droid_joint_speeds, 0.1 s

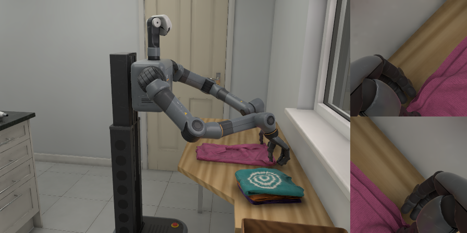R joints 39 22 -36 75 27 -70 28, 671 -122 34, -16 -4 -99, 97 18 -16, 22, tips 17 28 124, 25 66 125, 6 66 124, -14 67 121. L joints 55 42 -69 82 49 -56 48, 661 125 34, -17 3 -98, -97 19 17, 22, tips 17 -27 123, 25 -66 124, 6 -66 124, -14 -67 121. Torso joints 677. Base. Camera 377 -1522 614, -14 96 -26, 99 14 0

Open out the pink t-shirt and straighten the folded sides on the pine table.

[0.00, 0.01, 0.04, 0.04, 0.04, -0.02, -0.01, 0.76, -0.001, -0.015, -0.001, 0.000, 0.000, 0.000, 0.000, 0.000, 0.000, 0.000, 0.000, 0.000, 0.00, 0.02, 0.03, -0.01, 0.06, 0.02, -0.04, 0.76, 0.000, 0.000, 0.000, 0.000, 0.000, 0.000, 0.000, 0.000, 0.000, 0.000, 0.000, 0.000, 0.000, 0.000, 0.000, 0.00]
